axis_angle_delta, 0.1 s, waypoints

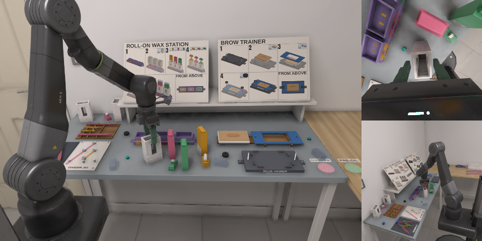R 409 -251 962, -1 0 -100, -82 -57 1, 54. Base. Camera -442 -462 1504, 87 8 -48, 7 -100 -5

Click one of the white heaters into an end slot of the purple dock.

position: 0.0 0.0 -2.3; rotation: -0.06 -0.85 -0.52 1.0
base: 0.0 0.1 0.0
